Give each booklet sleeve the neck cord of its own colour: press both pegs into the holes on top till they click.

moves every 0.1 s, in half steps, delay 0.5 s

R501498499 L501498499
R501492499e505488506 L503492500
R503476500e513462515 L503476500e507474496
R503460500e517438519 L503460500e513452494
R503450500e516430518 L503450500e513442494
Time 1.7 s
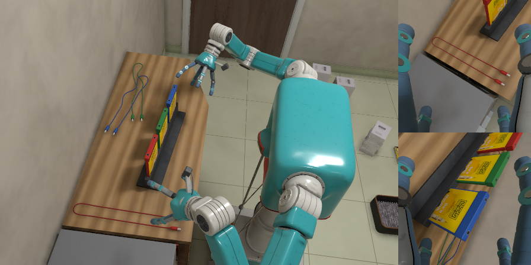C551 R510743507456564437411461522126t500427623i572500623m500572623r428500623e573762572 L492723372450567555552473581126t500573623i573500623m500427623r427500623e550739304

R503448500e513430515 L501448499e509442495
R500452500e512434513 L500452500e507448496
R500464500e515444511 L500464500e510458496
R500480500e514462509 L500480500e509474498
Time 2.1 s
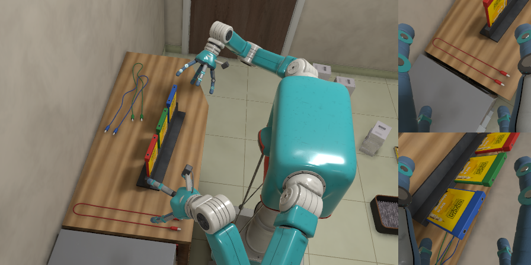C551 R510739507456564437411461522126t500427623i572500623m500572623r428500623e575754575 L492719372450567555552473581126t500573623i573500623m500427623r427500623e552734303

Re508484506 Le504492499
hold
hold
hold
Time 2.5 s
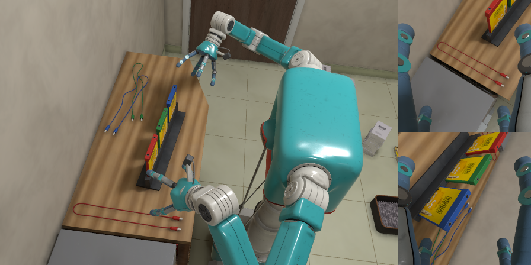C551 R510729507456564437411461522126t500427623i572500623m500572623r428500623e578739578 L492709372450568555552473581126t500573623i573500623m500427623r427500623e554722302

R503496500
Li502500499r498500499
Li508500496r492500496
Li514500492r486500492
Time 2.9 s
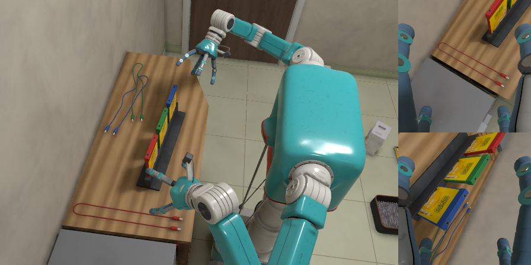C551 R510728507456564437411461522126t500427623i572500623m500572623r428500623e579737579 L492709372450567555552473581126t500573623i573500623m500427623r427500623e554721302

Li519500488r481500488
Li514500491r486500491
Li510500493r490500493
Li505500496r495500496
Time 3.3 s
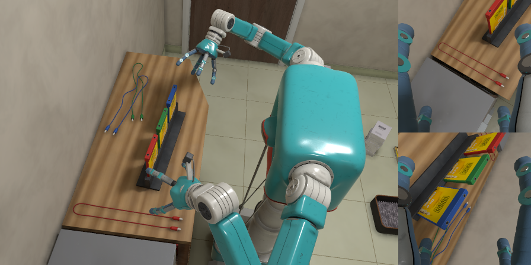C551 R510728507456564437411461522126t500427623i572500623m500572623r428500623e579737579 L492709372450567555552473581126t500573623i575500622m500427623r425500622e554721302

hold
Lt500499500m500501500
L501510504497500497500t500491500i501500499m500509500r499500499
L502530511492498491500t500488500m500512500
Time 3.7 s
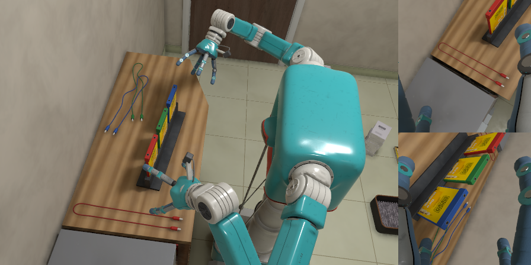C551 R510728507456564437411461522126t500427623i572500623m500572623r428500623e579737579 L492708372450567555552473581126t500573623i593500611m500427623r407500611e554721302

L504554520488494484500t500489500m500511500
L504572526483490478500t500492500m500511500
L505580527482488476500t500494500m500511500
L508584527484486476500t500495500m500511500
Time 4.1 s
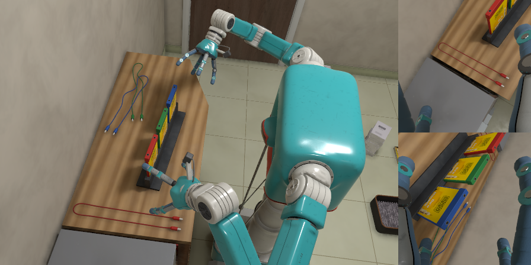C551 R510728507456564437411461522126t500427623i572500623m500572623r428500623e579737579 L492710372451568554552473581126t500570624i596500609m500430624r404500609e554720302

L511584528484484476500t500495500m500511500
L513584526483484478500t500494500m500511500
L512584529481484479500t500492500m500511500e445534535
L511586530481484479500t500492500m500512500
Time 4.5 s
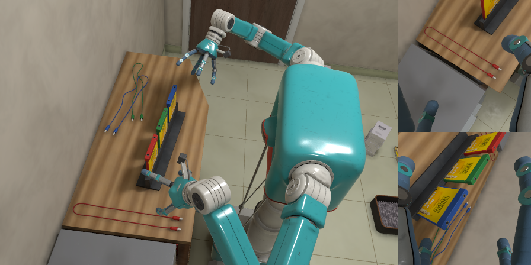C551 R510728507456564437411461522126t500427623i572500623m500572623r428500623e579737579 L493725377459581542543476587098t500557624i596500608m500445624r404500608e552716303

L509584532480484480500t500492500m500512500
L511580533477486480500t500493500m500513500
L510570529478490484500t500488499m500513499
L507554523482492489500t500488499m500512499
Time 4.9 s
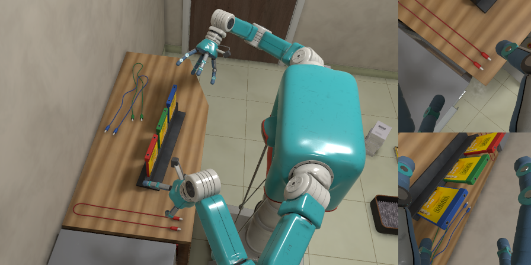C551 R510728507456564437411461522126t500427623i572500623m500572623r428500623e579737579 L496747384471593524526483595074t500548624i596500608m500460624r404500608e543719308

L506532513488496492500t500487500m500506500
L504512504t500488500m500505500
Lt500491500m500501500
Lt500489495i498500502m500519491r502500502
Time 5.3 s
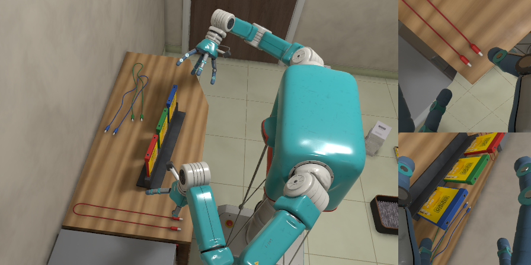C551 R510728508456564437411461522126t500427623i572500623m500572623r428500623e579737579 L498764390482598507515496599048t500536623i596500608m500475623r404500608e531729319

Lt500497500i501500500m500501500r499500500
Lt500492497i499500501m500511495r501500501
Lt500484492i496500503m500520487r504500503
Lt500502502i501500499m500493503r499500499
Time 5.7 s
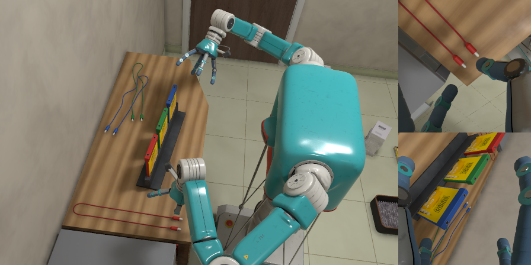C551 R510728507456564437411461522126t500427623i572500623m500572623r428500623e579737579 L499768391485599503514500599030t500523623i596500608m500480623r404500608e528731322

hold
Lr496500496
Lr497500497
Lr497500497
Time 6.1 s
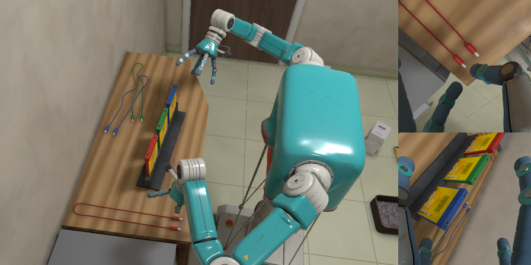C551 R510728507456564437411461522126t500427623i572500623m500572623r428500623e579737579 L499767391484599503514500599000t500509617i592500612m500498615r408500612e528731322

Lm500499500r498500498
hold
hold
Lr498500498
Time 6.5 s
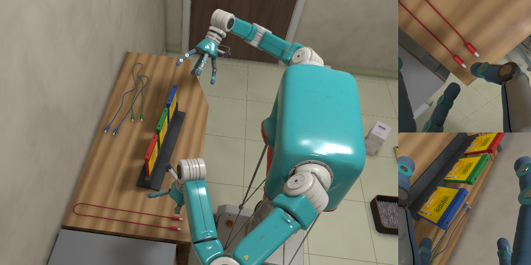C551 R510728507456564437411461522126t500427623i572500623m500572623r428500623e579737579 L499767391484599503514500599024t500519623i595500610m500482623r406500611e528731322

Lr498500498
hold
Lr498500498
Lr496500496
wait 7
L503496500
L503494500
hold
hold
L500502500501498499500
L499522501499500493500
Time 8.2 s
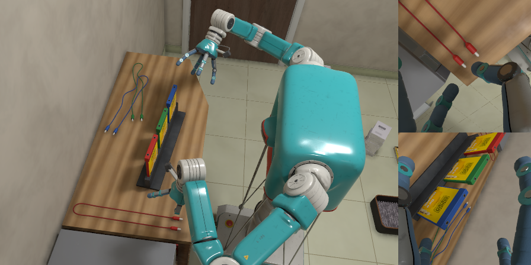C551 R510728507456564437411461522126t500427623i572500623m500572623r428500623e579737579 L499767391485599503514500599025t500519623i595500609m500481623r408500612e528731322

L496544504498500486500
L491558505497500481500
L491564505497500479500
L493566507497502479500
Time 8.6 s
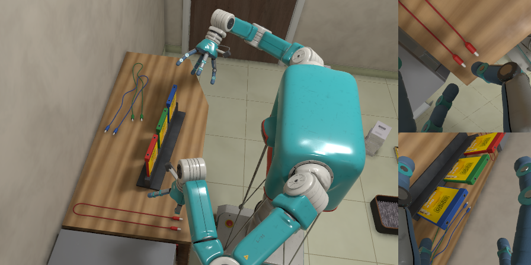C551 R510728507456564437411461522126t500427623i572500623m500572623r428500623e579737579 L498768391486599503514499599025t500519623i595500609m500481623r408500612e528731322

L494564505497502481500
L496558504498500486500
L499550501
L501538501500500497500
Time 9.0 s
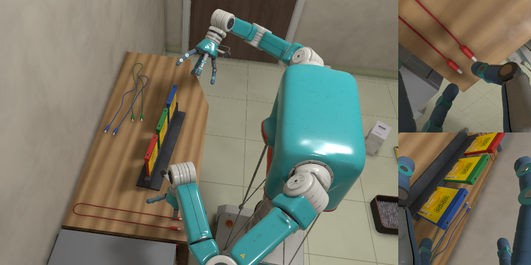C551 R510728507456564437411461522126t500427623i572500623m500572623r428500623e579737579 L497780392499600501514500599025t500519623i595500609m500481623r408500612e527737326

L500526500
L500514500
hold
Lt500495500i501500499m500504501
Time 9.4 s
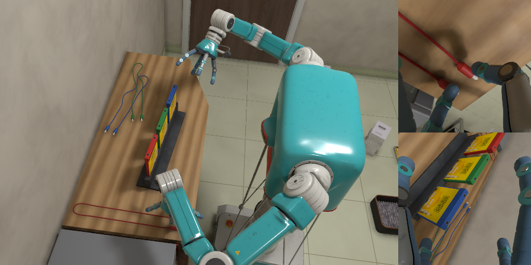C551 R510728507456564437411461522126t500427623i572500623m500572623r428500623e579737579 L496793393509600499514500599025t500519623i595500609m500481623r408500612e527743330

hold
Lt500495500
Lt500495500m500505500
Lt500495500
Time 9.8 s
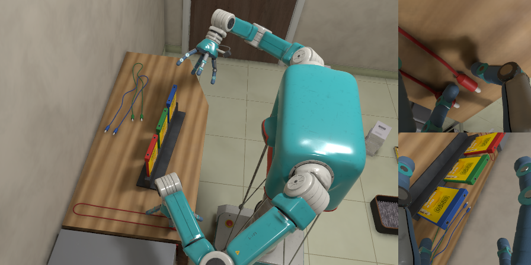C551 R510728508456564437411461522126t500427623i572500623m500572623r428500623e579737579 L496796393510600499515499599024t500519623i595500609m500481622r408500612e527744331

Lt500495500m500505500
Lt500495500m500504500
Lt500496498m500505498
Lt500489493i499500501m500517490r498500498
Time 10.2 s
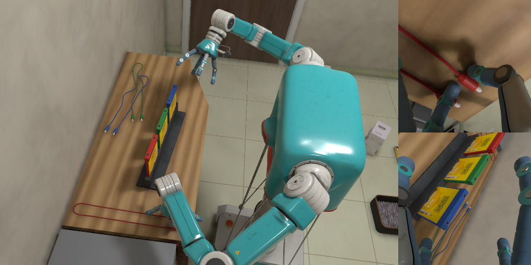C551 R510728507456564437411461522126t500427623i572500623m500572623r428500623e579737579 L496796393510600499514500599015t500513623i595500610m500484623r408500612e527744331

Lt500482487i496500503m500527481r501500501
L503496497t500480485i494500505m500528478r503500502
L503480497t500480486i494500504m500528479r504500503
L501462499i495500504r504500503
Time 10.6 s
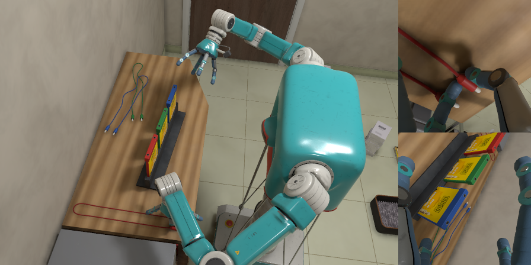C551 R510728508456564437411461522126t500427623i572500623m500572623r428500623e579737579 L496796393510600499515499599009t500510623i595500610m500487623r408500612e527744331

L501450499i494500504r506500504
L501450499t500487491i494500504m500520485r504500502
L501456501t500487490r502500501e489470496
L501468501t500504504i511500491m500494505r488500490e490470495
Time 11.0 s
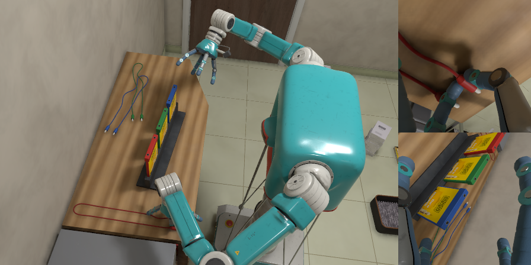C551 R510728507456564437411461522126t500427623i572500623m500572623r428500623e579737579 L496794393510599499514499599006t500508622i589500615m500489622r412500615e527744330

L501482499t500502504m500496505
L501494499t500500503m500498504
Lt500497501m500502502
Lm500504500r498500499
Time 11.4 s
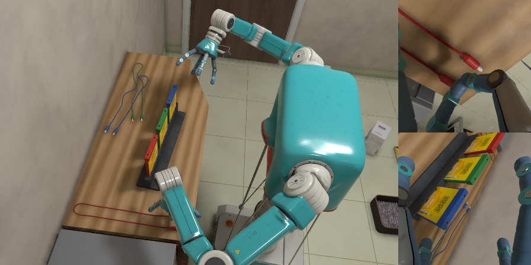C551 R510728507456564437411461522126t500427623i572500623m500572623r428500623e579737579 L496785393510600499514499599000t500503619i584500618m500496618r416500618e525738330

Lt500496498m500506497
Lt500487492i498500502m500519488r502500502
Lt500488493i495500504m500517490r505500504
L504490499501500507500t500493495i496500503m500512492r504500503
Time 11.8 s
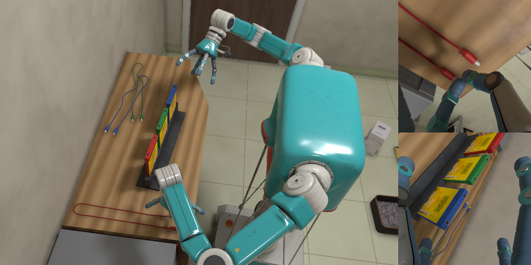C551 R510728507456564437411461522126t500427623i572500623m500572623r428500623e579737579 L496783393510600499514499599000t500505623i596500609m500492624r405500609e524736329

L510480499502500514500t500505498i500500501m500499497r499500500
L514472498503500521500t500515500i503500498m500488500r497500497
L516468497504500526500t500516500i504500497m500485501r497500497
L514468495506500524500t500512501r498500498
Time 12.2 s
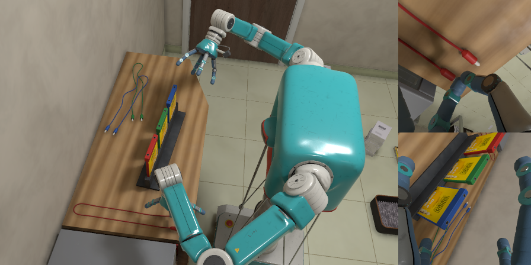C551 R510728507456564437411461522126t500427623i572500623m500572623r428500623e579737579 L496784393510599499514499599000t500503623i594500610m500494623r406500610e524736329

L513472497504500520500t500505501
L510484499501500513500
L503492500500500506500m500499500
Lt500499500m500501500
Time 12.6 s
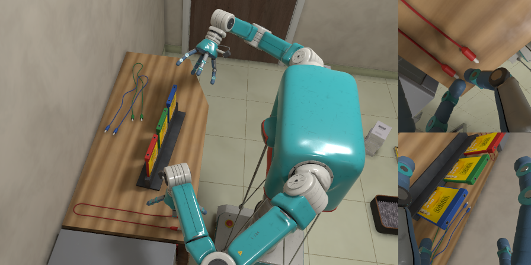C551 R510728507456564437411461522126t500427623i572500623m500572623r428500623e579737579 L498779392495600501514499599015t500515622i596500609m500487622r405500609e527734325

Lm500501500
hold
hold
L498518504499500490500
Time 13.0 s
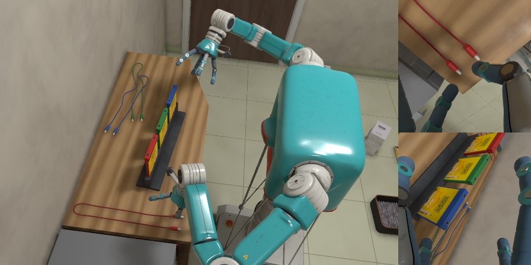C551 R510728507456564437411461522126t500427623i572500623m500572623r428500623e579737579 L499775392485599503515499599027t500520623i597500608m500480623r404500608e529732322

L494540508496500480500
L490556509495500473500
L488564511496500471500
L494562508496500477500
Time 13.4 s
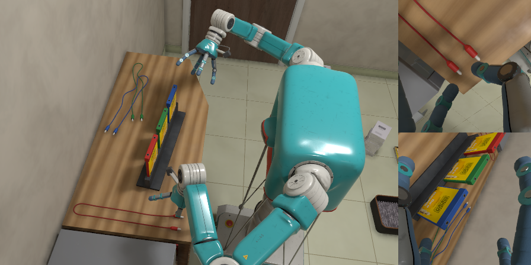C551 R510728507456564437411461522126t500427623i572500623m500572623r428500623e579737579 L499775392485599503515499599025t500519623i597500608m500481623r404500608e529732322

L498552504497500487500
L500542503
L501530501501500499500
L500514500
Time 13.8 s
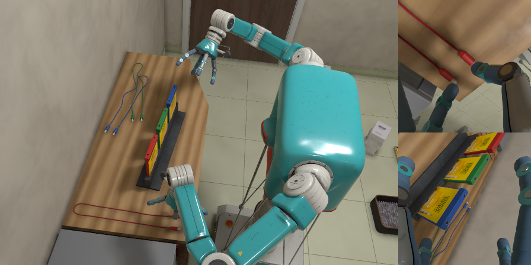C551 R510728507456564437411461522126t500427623i572500623m500572623r428500623e579737579 L498787394503600500514500599025t500519623i597500608m500481623r404500608e526738328

Lt500496500m500504500
Lt500495500
hold
Lt500495500m500504501
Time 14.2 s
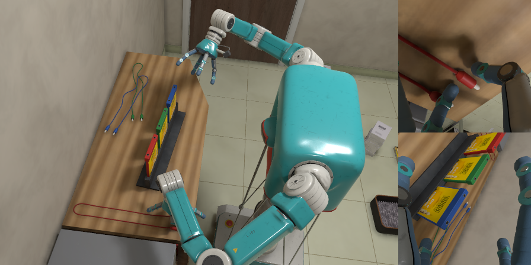C551 R510728507456564437411461522126t500427623i572500623m500572623r428500623e579737579 L497796395510600499514500599025t500519623i597500608m500481623r404500608e525742331

Lt500495500m500504501
Lt500495500m500504500
Lt500495500m500504500
Lt500499500m500501500
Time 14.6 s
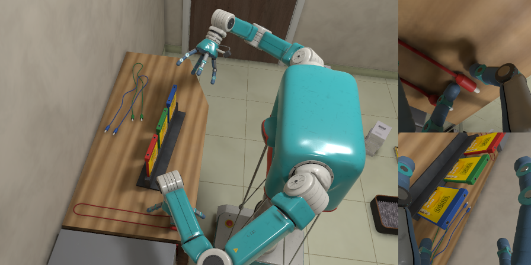C551 R510728508456564437411461522126t500427623i572500623m500572623r428500623e579737579 L497796395510600499515499599018t500515623i597500608m500484623r404500608e525743331

Lt500492495i498500501m500512493r501500501
Lt500485490i496500504m500523485r503500502
L502504496t500480485i495500504m500529478r505500504
L502488496t500481487i495500504m500528480r505500504
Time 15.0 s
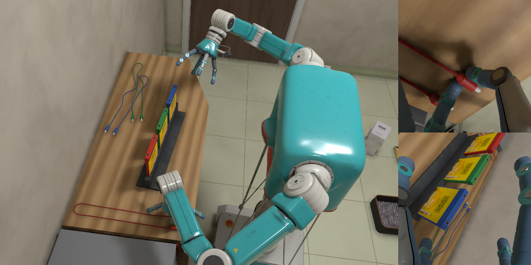C551 R510728508456564437411461522126t500427623i572500623m500572623r428500623e579737579 L497796395510600499515499599010t500511623i597500608m500487623r404500608e525742331

L502470496i495500504r505500504
L501454499i495500504r505500504
L503450500i494500504r506500504
L503454500
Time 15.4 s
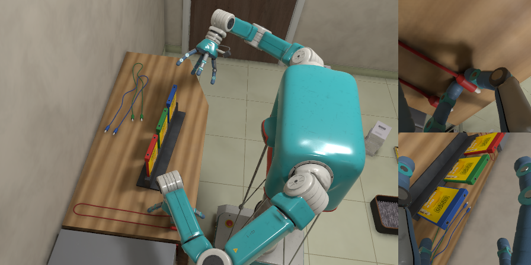C551 R510728508456564437411461522126t500427623i572500623m500572623r428500623e579737579 L497796395510600499515499599006t500509622i592500612m500489622r408500611e525743331

L501460499i494500504r506500503
L500474500i494500503r505500503
hold
Li497500502r503500502
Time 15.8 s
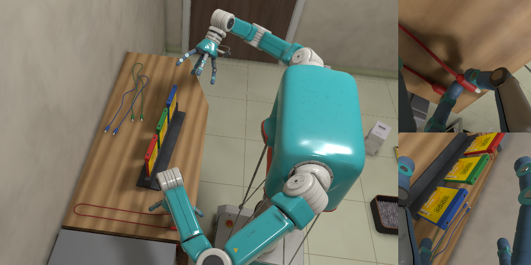C551 R510728507456564437411461522126t500427623i572500623m500572623r428500623e579737579 L497789395510600499514499599006t500509622i587500616m500489622r413500615e524739330

Li496500502r504500502
L503496503499500499500t500479484m500531475r504500502
L509480519496496496500t500476482i499500500m500533472r504500502e482482519
L515460538492492494500t500476481i499500500m500534471r503500502e465456533
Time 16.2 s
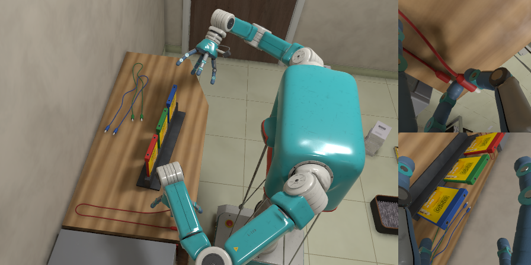C551 R510728507456564437411461522126t500427623i572500623m500572623r428500623e579737579 L497783395510600499514500599006t500509622i580500620m500489621r418500618e524736330

L518442556490488495500i499500500e454436551
L520432571489486499500e452430564
L518428575492486509500e459426565
L512428574493486519500e468436563
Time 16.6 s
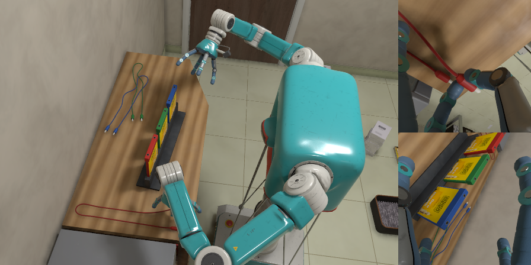C551 R510728507456564437411461522126t500427623i572500623m500572623r428500623e579737579 L498782396512599498513501599006t500509622i577500622m500490621r423500621e522735332

L508432570494486527500e475436562
Re500500500 L506438564497488532500e482434564
L502446557498490534500e489434557
L498454549498492537500e495434555
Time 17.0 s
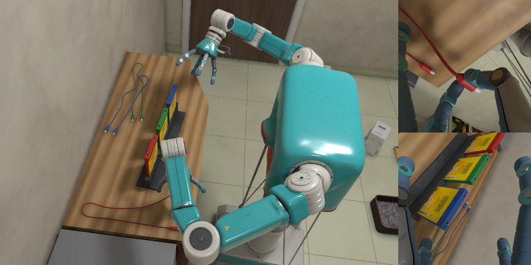C551 R510728507456564437411461522126t500427623i572500623m500572623r428500623e579737579 L501768411511599492503508600005t500509622i575500622m500490621r424500622e512720345

L493458541498492537500e498444549
L494460535498494537500e500458545
L492466531498496537500e506450546
L490470528498498537500e510448545
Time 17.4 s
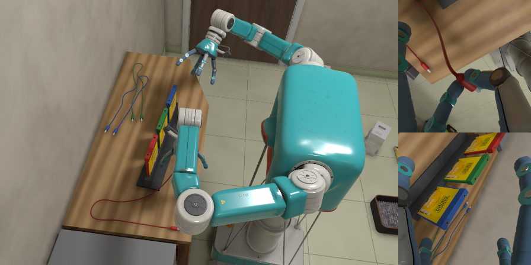C551 R510728507456564437411461522126t500427623i572500623m500572623r428500623e579737579 L502755425489599488492511599005t500509622i575500622m500490621r424500622e508705359

L487470525498498537500e512454543
L486472520496498535500e515452541
L483474517496500538500e515458538
L484476515496502538500e516462536
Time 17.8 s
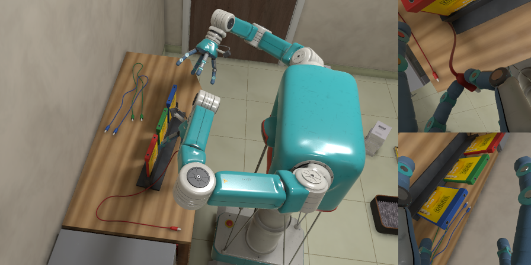C551 R510728507456564437411461522126t500427623i572500623m500572623r428500623e579737579 L499746434459590485484509598005t500509622i575500622m500490621r424500622e508694369

L481478512498502537500e519460534
L478478509498502537500e515470529
L476478506498504537500
L474476504498506537500e511480522
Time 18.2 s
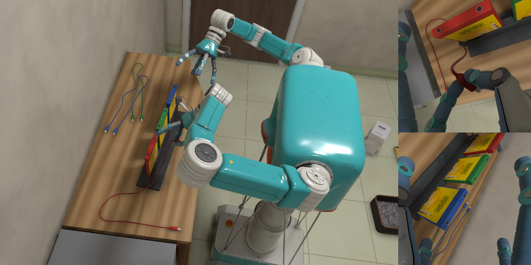C551 R510728507456564437411461522126t500427623i572500623m500572623r428500623e579737579 L495741438438577483481507598005t500509622i575500622m500490621r424500622e511683378

L471476504498508534500e519470521
L470476502498510534500e513478515
L467474499498514534500e505490503
L463474495498514534500
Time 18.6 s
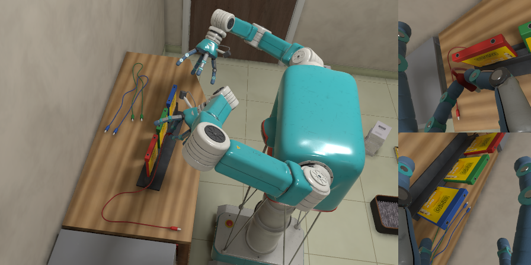C551 R510728508456564437411461522126t500427623i572500623m500572623r428500623e579737579 L489736440419556483482503598005t500509622i575500622m500490621r424500622e515677385

L468476494498514528500
L476478497499512523500
L487486498501508513500
hold
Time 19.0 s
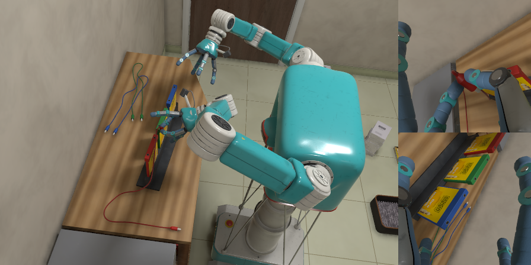C551 R510728508456564437411461522126t500427623i572500623m500572623r428500623e579737579 L482730441406533490490501599005t500509622i575500622m500490621r424500622e517673388

hold
hold
L502488509
L505480517500498500500
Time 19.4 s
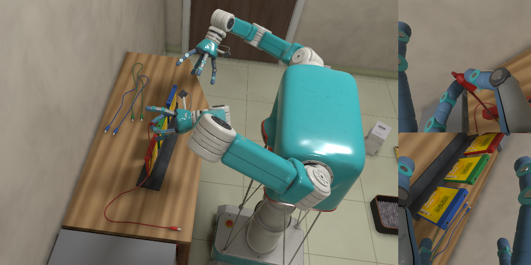C551 R510728507456564437411461522126t500427623i572500623m500572623r428500623e579737579 L476726440401517498498500600005t500509622i575500622m500490621r424500622e517672386

L507478520
L507480517
L505486509
hold
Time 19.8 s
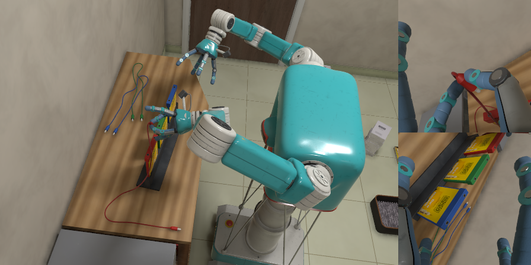C551 R510728507456564437411461522126t500427623i572500623m500572623r428500623e579737579 L476726441401517498498500600005t500509622i575500622m500490621r424500622e518672386

hold
hold
hold
L500516484
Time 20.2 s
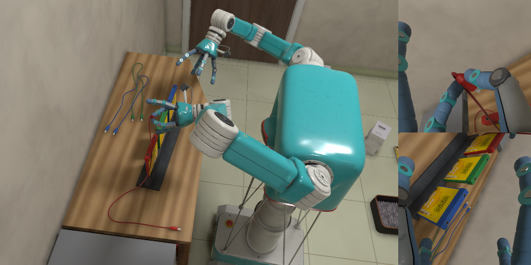C551 R510728507456564437411461522126t500427623i572500623m500572623r428500623e579737579 L477722445401517497497500600005t500509622i575500622m500490621r424500622e519670388

L499534469e497504497
L498544459e500500500
L498546459e493510495
L498548462e486524491
L495546467
L493540483
